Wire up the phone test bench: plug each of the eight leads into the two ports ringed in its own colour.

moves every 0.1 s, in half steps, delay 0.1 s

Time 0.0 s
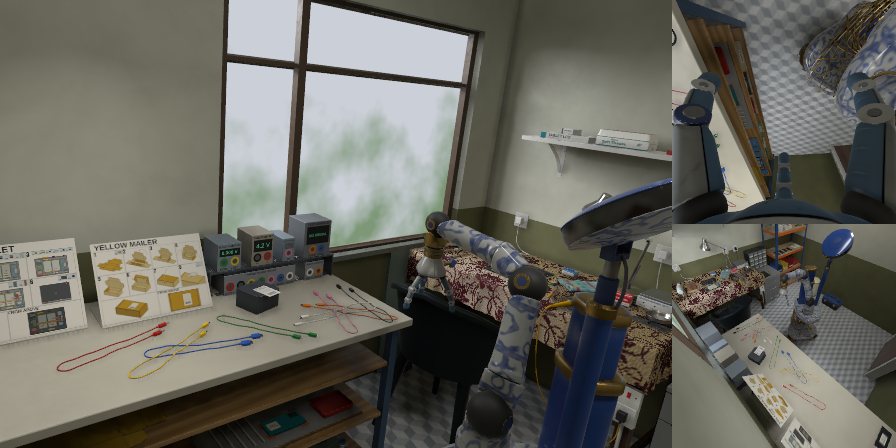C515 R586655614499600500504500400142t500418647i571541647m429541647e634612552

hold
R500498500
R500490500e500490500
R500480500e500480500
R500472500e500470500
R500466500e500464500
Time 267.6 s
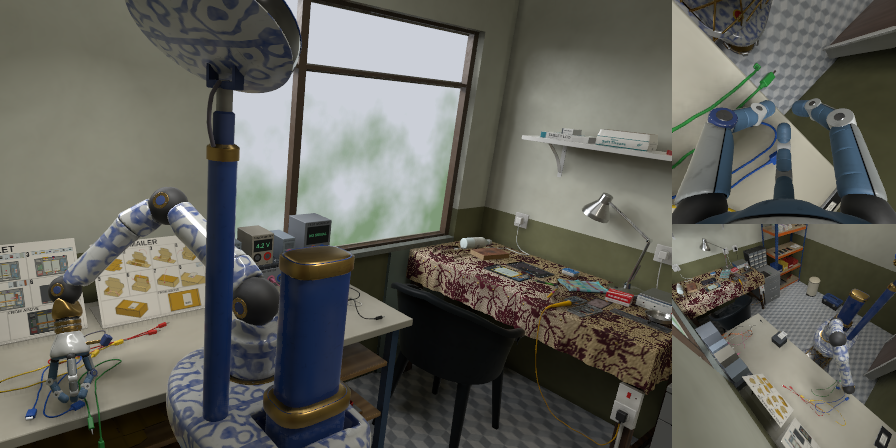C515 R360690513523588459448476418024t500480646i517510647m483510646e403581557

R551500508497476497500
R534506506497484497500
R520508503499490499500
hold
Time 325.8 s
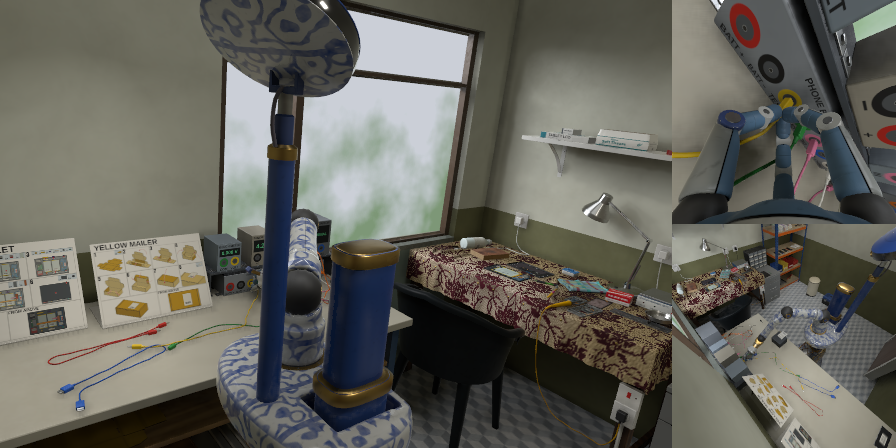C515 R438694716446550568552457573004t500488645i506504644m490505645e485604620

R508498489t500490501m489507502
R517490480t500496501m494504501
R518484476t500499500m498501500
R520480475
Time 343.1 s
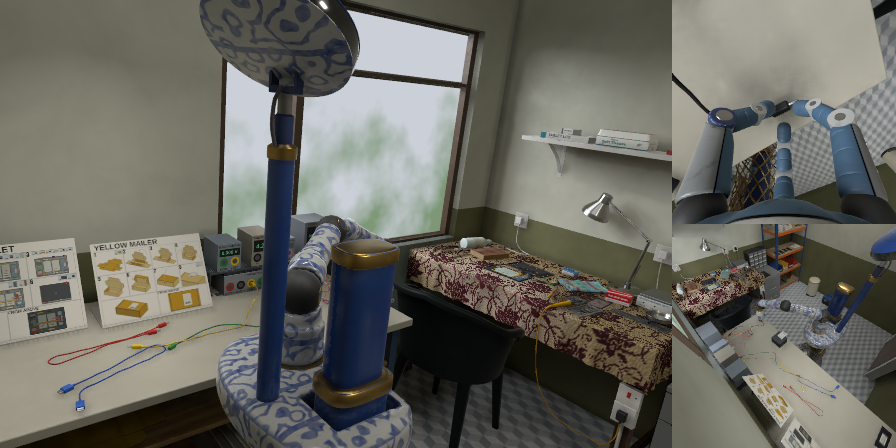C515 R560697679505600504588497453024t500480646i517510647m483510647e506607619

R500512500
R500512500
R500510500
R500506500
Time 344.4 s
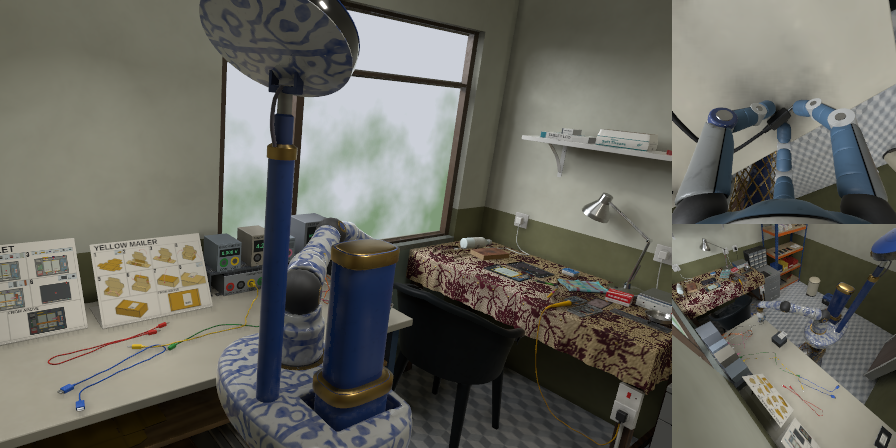C515 R559702679506600505588497452024t500480646i518510647m483510646e506609619

Rt500504501i496497500m503498501
R499506499
Rt500501500i498499499m501500500
R500506500t500504498i493496497m506496497
Rt500506497i491495496m508495496
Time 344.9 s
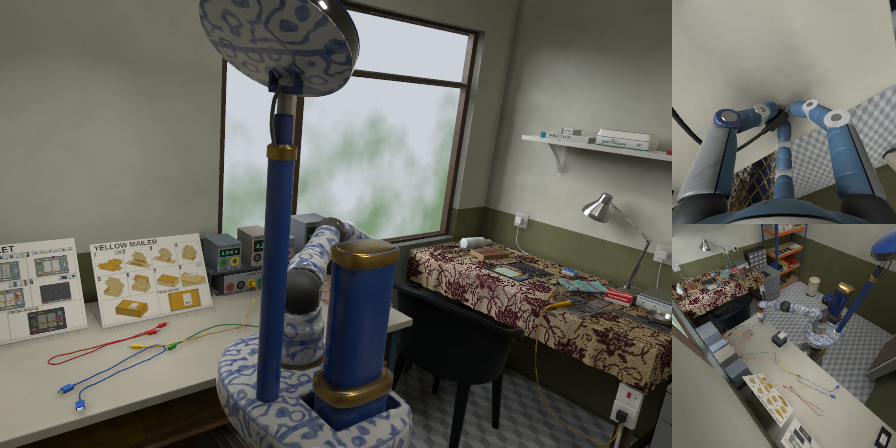C515 R559702679506600505588497452019t500483647i515508647m485509647e506608619

hold
Ri495497498m504497498
hold
hold
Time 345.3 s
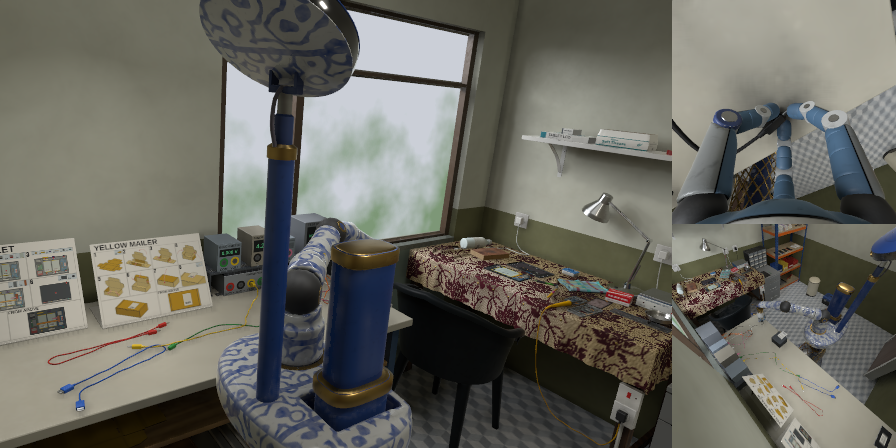C515 R559702679506600505588497452012t500485645i511506646m488507645e506609619

hold
R499502499506500492500
R497502497513500479500
R496500496517500469500
R496500496520500466500
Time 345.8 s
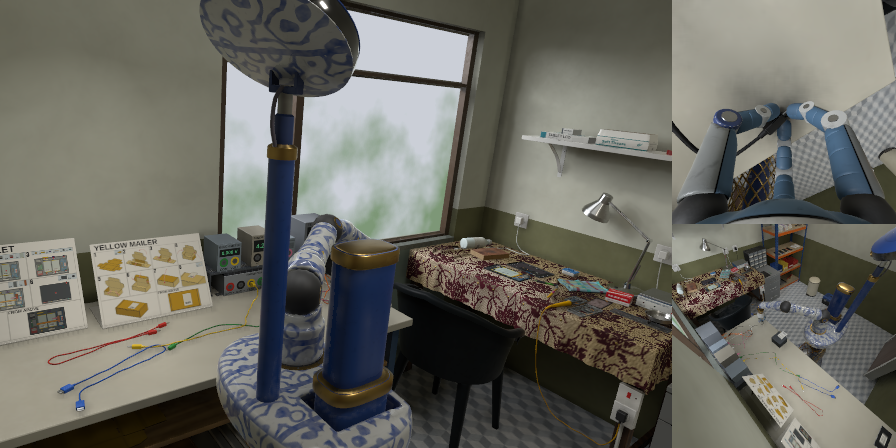C515 R559702679513599509587493452011t500486645i510506645m489507645e501605619

R497500494518502467500
R497500494517502466500
R496500496518500465500i499500499m504495498
R496502496520500466500
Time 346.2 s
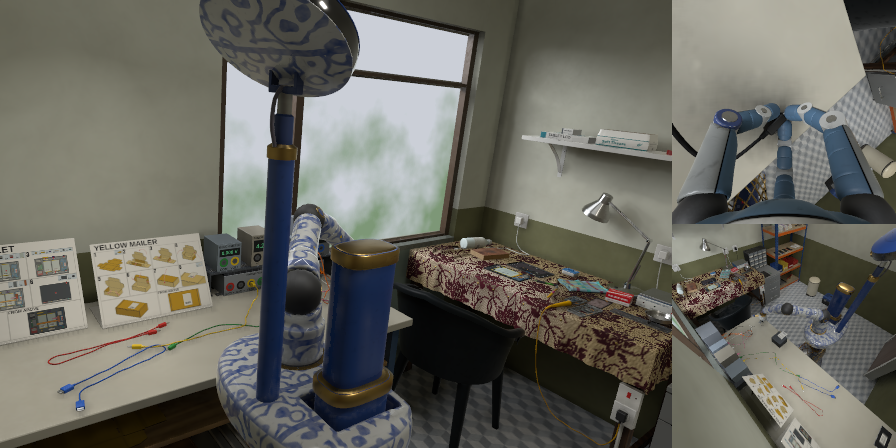C515 R559701679535591523584480449009t500486645i508505644m489508645e487599618

R496502496518500467500
R499502496517500466500
R496502496518500465500
R496502496520500466500
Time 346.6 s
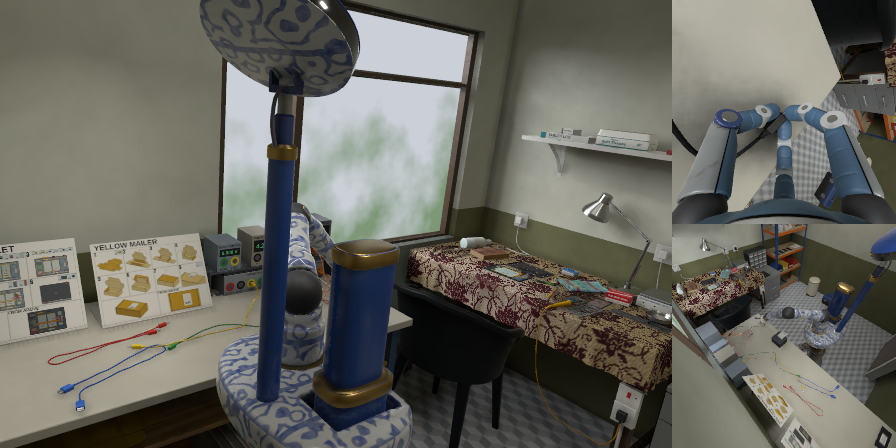C515 R558701678555576535578468446009t500486645i509505644m489507645e477600618

R497502497520500466500
R497502497520500466500i499500501m503495498
R497500497514500477500
R499500499507500490500
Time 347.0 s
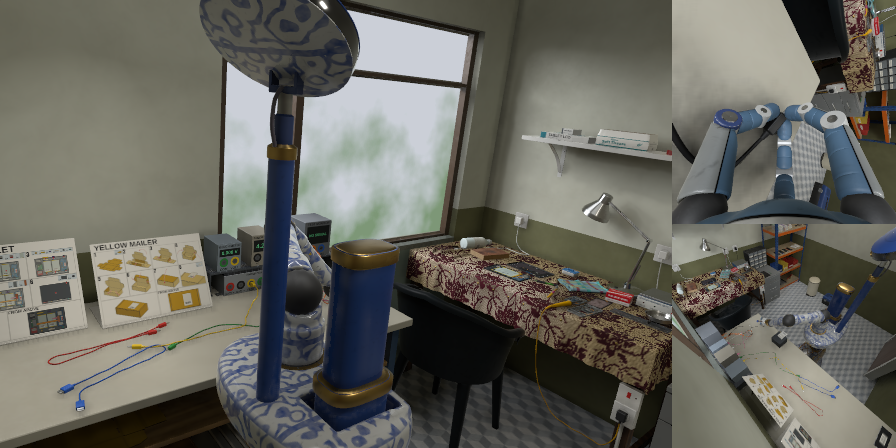C515 R558701678571555544569458441009t500486645i509505644m489507645e466609618

Rt500503499i499499499m502495498
Rt500502499i500500499
Rt500503499m502496498
Rt500507497i495497496m506493495
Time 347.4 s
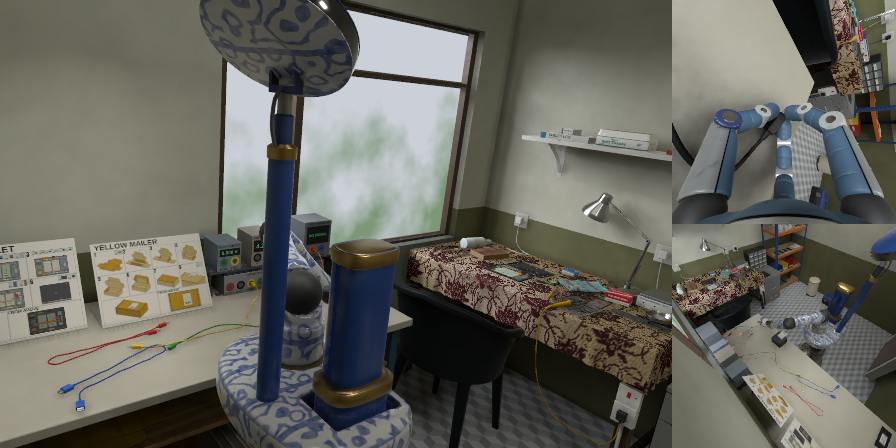C515 R557701678573550546567457439009t500485646i508505645m489507645e464612617

Rt500511495i489493493m512490492
Rt500512494i488493493m513489491
Rt500512494i490494494
R500498500i491495495
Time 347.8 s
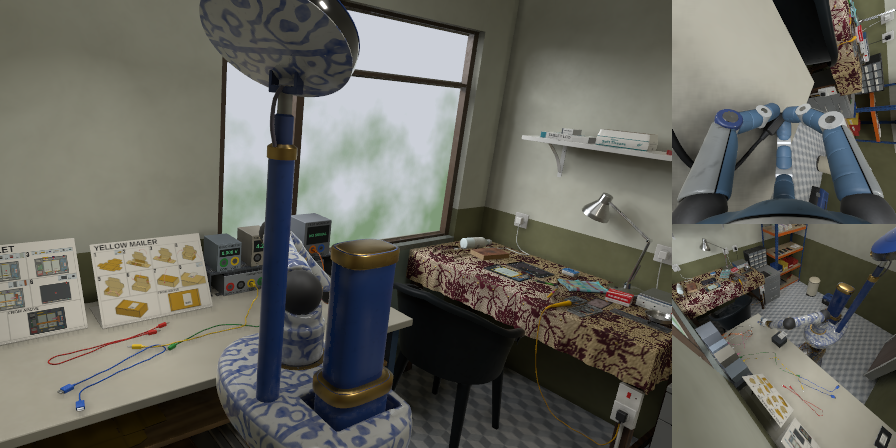C515 R557701678573550546567457439006t500486645i506504643m489506645e464612617

R500494500
R500490500
R501486499
R501480499
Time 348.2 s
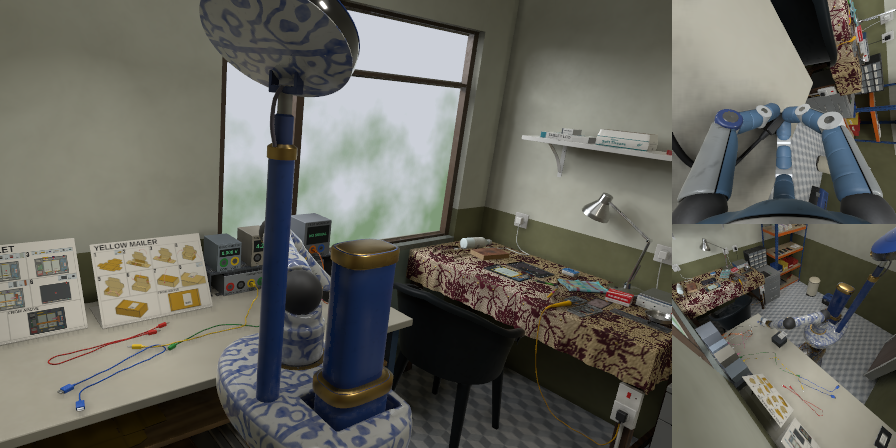C515 R557700678573550546567457439006t500486645i506503643m489506645e464611617

R500476500
R500476500
R500478500
R500486500
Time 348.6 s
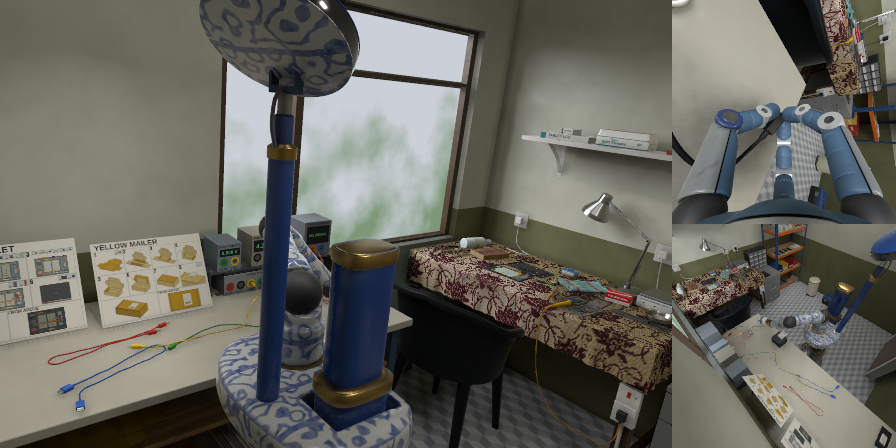C515 R557696678573550546567457439006t500486645i506503643m489506645e463607616

R500494500
hold
hold
R499512499
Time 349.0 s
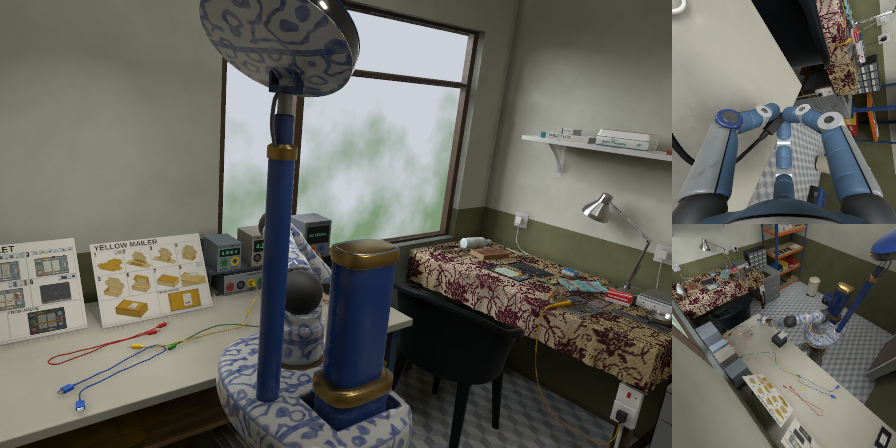C515 R558694678574550546567457439006t500486645i506503643m489506645e463606616

R499524499
R500528500
R501524501t500510495i494496496m509491494
R500514500t500503499i498499499m503497498
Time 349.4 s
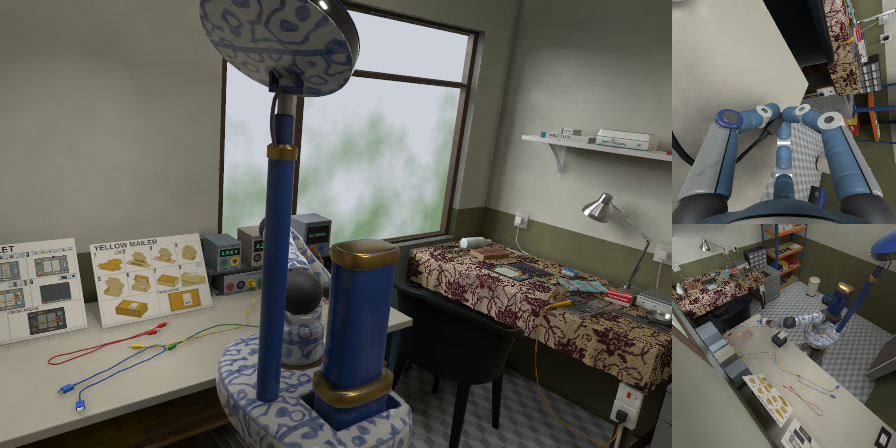C515 R557698678574550546567457439006t500486645i506503643m489506645e464609617

R500504500t500499500i501500500m499500500
Rt500499500i501501500m499501500
Rt500498500i502501500m499501500
Rt500498500i502501500m499501500
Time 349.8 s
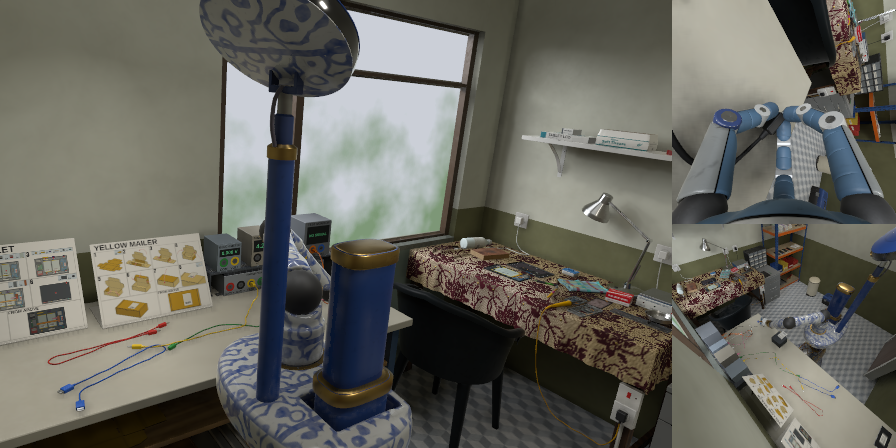C515 R557700678574550546567457439010t500484646i507504643m487507645e464610617

Rt500494500i507504501m495503500
Rt500492500i512507502m492504500
Ri511506502m493504501
Ri508505502m495503501
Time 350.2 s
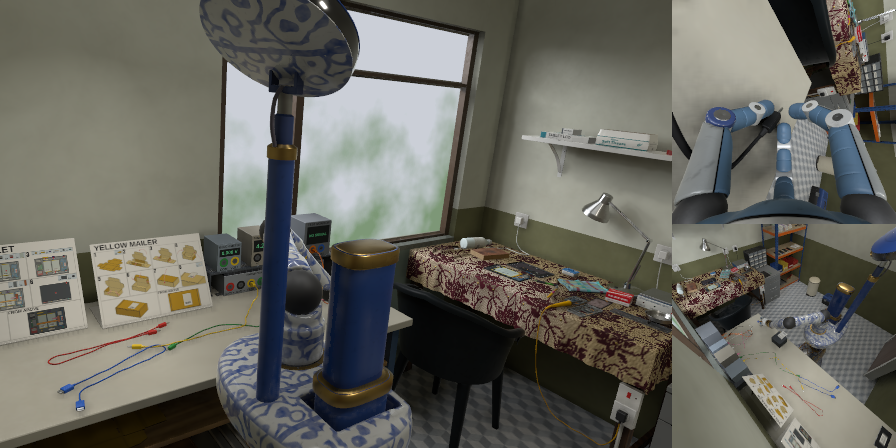C515 R557700678574550546567457439021t500478646i513508644m483510645e464610617

Ri505503501
hold
Ri502501501
hold
hold
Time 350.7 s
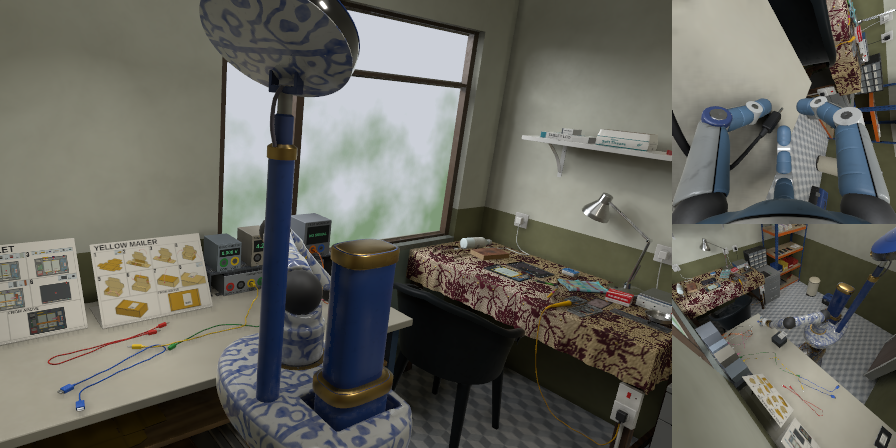C515 R557700678574550546567457439034t500475646i522513646m479512646e464610617

R500496500496500504500t500504500i496497500m503498500
R501490501493500510500
R501482501489500517500m503498501
R501476501486500523500i496498498m503499499
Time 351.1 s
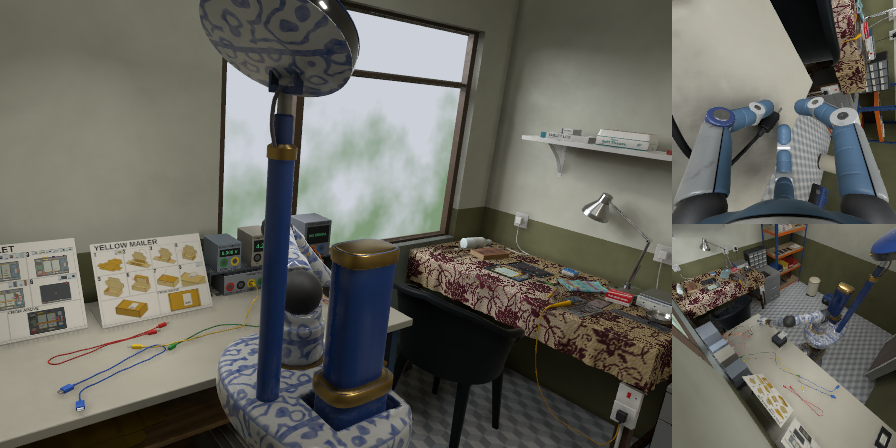C515 R558698678571555544569458441028t500478646i519511647m481511646e465608617

R503472503484500527500t500506498i491495496m508495496
R504470504482500530500t500501500i498499499m502499499
R506470503480500531500t500504499i494497498m506496498
R503472503482502533500t500498501i504503502m497502502
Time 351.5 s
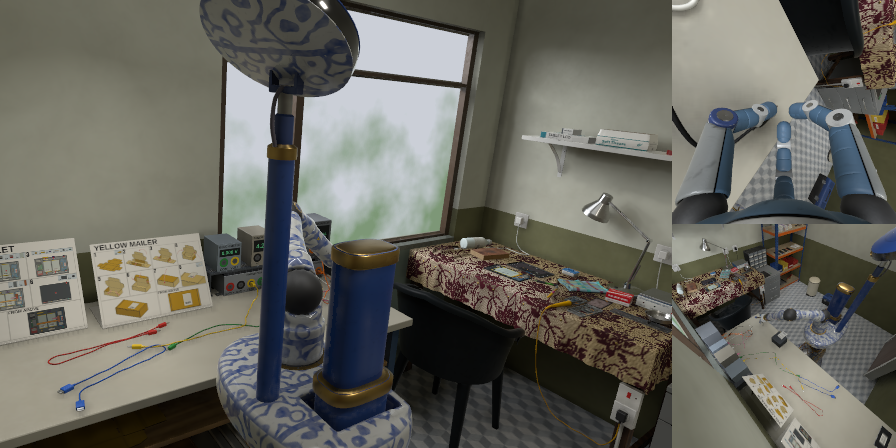C515 R558693678558573536577466446018t500482645i514508644m486508644e472597616

R504478501482502533500t500498501
R504484504480500531500
R504494504480500531500
R506500503480500531500i501500501
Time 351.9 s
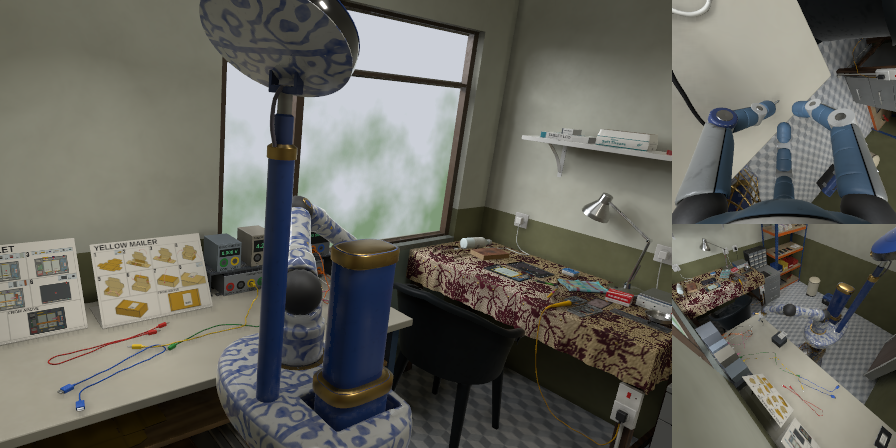C515 R558689679540589524583476449023t500480646i517510646m483510646e480593616

R506502503483500531500
R504504504483500531500
R503504503483500528500
R504504501486500525500
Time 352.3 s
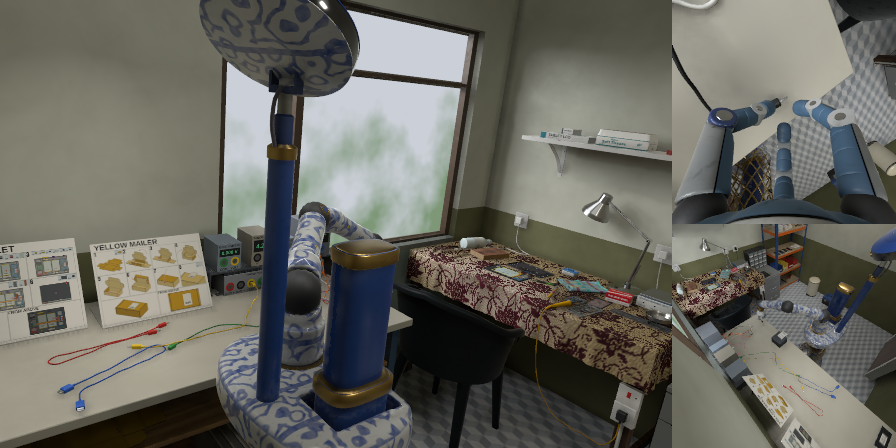C515 R559690679519598511587488451024t500480646i517510647m483510646e493597618

R503502500489500520500
R501502501493500513500
R501502501496500507500
R500500500
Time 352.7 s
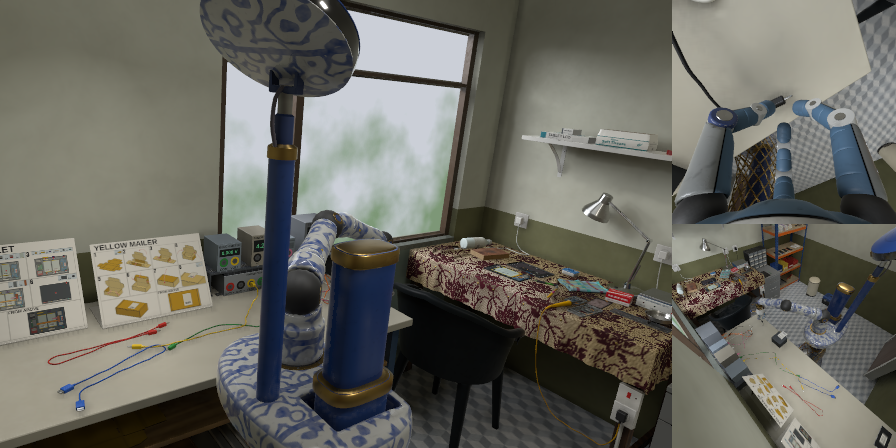C515 R559690679507600503588495452024t500480646i517510647m483510646e503603618

hold
hold
hold
R499510499501504501500
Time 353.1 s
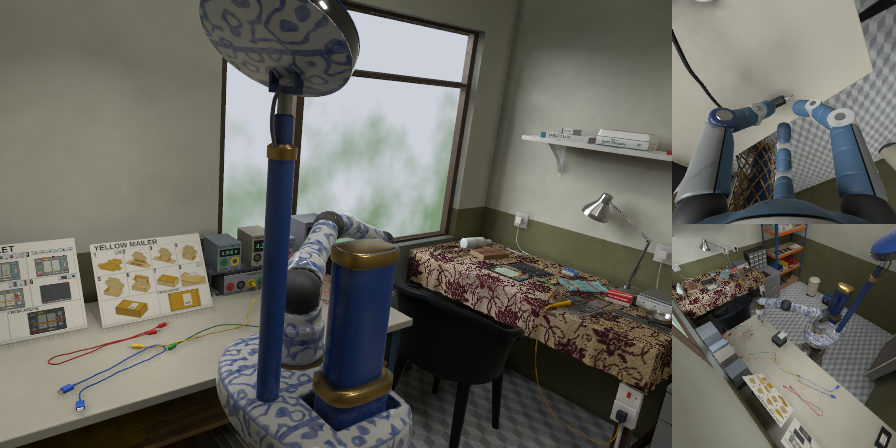C515 R559690679506600503588496452024t500480646i517510647m483510646e504603618

R497520497501506501500
R496528496501508499500
R496530496501508499500
R496526496501508501500
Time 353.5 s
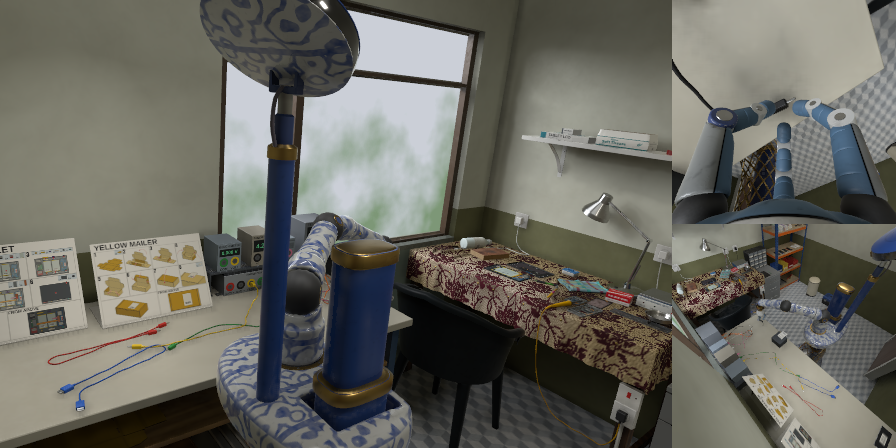C515 R558695678507600503585496448024t500480646i517510647m483510646e504605619

R497520497
R499516499500502500500
R499514499
R500512500
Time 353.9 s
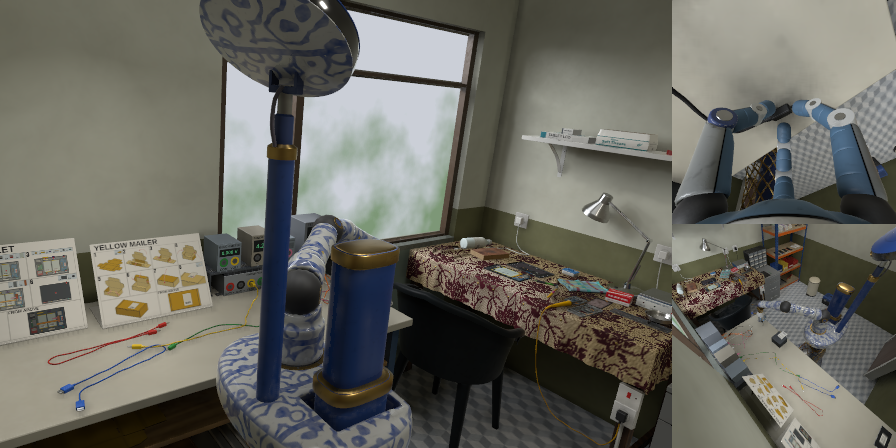C515 R558700678506600504584497445024t500480646i517510647m483510646e504607619

R500510500
R500506500
hold
hold
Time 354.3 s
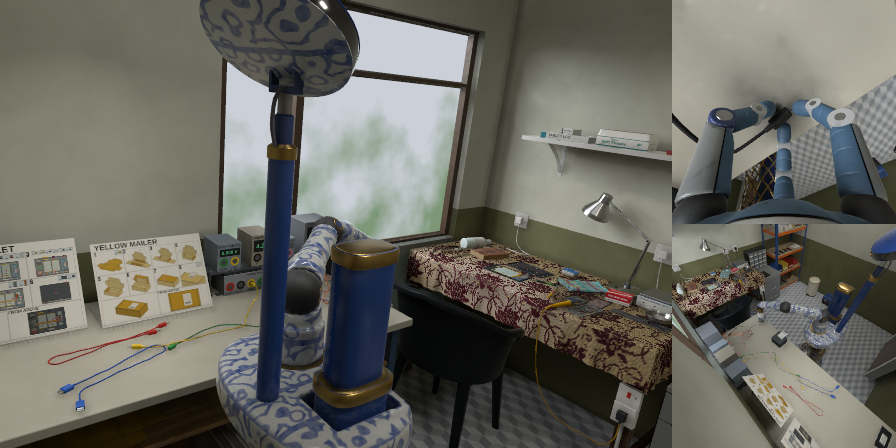C515 R558701678506600504584497445024t500480646i518510647m483510646e504608620

hold
R500502500
R500504500
hold
hold
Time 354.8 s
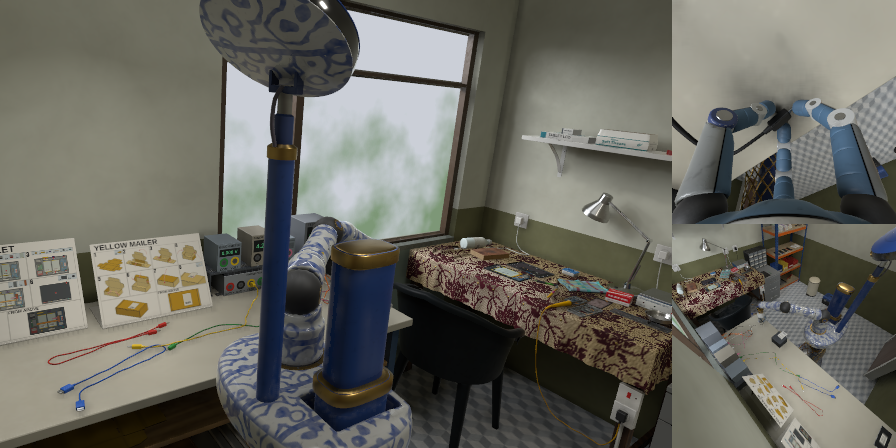C515 R558702678506600504584497445024t500480646i518510647m483510646e504608620

hold
Rt500504501i496498500m503498501
R500504500
Rt500501500i498499499m501500500
Rt500505498i493496497m506496497
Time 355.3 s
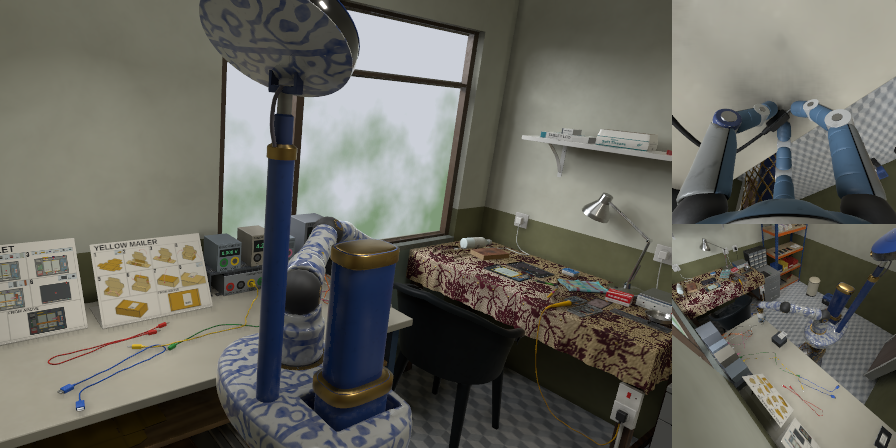C515 R558702678506600504584497445018t500483647i515509647m485509647e504608620

Rt500506497i491495496m508495496
R500504497500500497500t500506498m507496497
R497502497506500486500
R496500499513500473500
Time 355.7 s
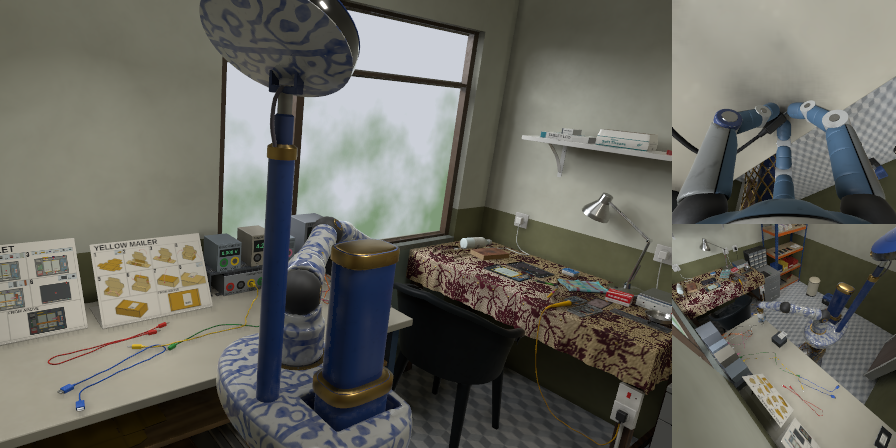C515 R558702678506600504584497445012t500485646i512507646m488507645e504608620

R496500496517502466500m504497498
R496500496517500466500i498499499m504496498
R496500496516500465500
R496500496516500465500
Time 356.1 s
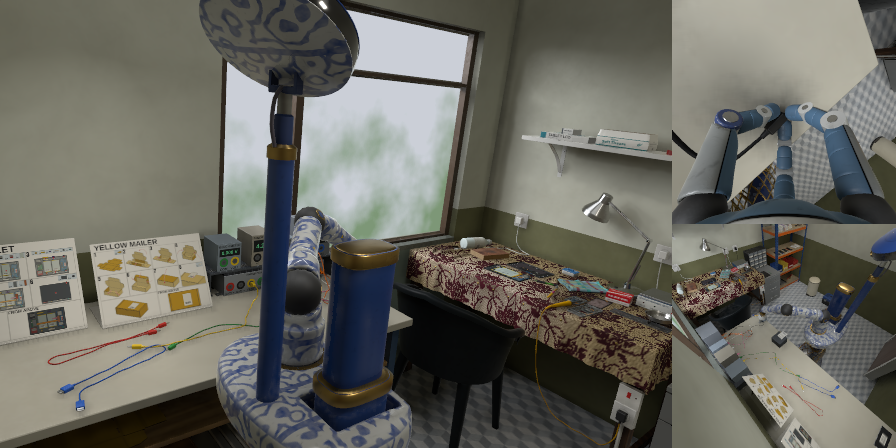C515 R557701678530594517581484444010t500486645i509505644m488508645e490602619

R496500496516500465500
R496500496516500465500t500503499i499500500m503495498
R496500496516500465500t500502499i500500501
R497500497517500463500m502496498
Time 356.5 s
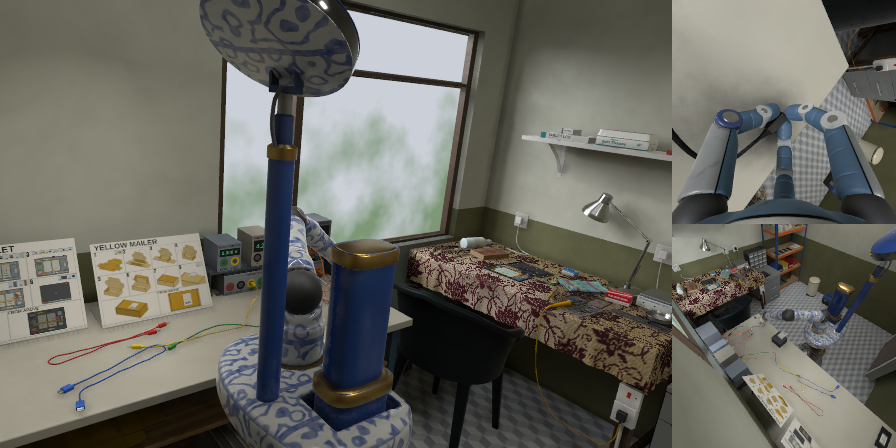C515 R557701677552581527576471441010t500486646i509506645m488507645e475602618

R496502496517500463500i501500500m502496499
R496502496517500466500t500502499i502501500m501497499
R496502496517500466500t500501500i502501501m500498500
R496500499516500467500i501500500
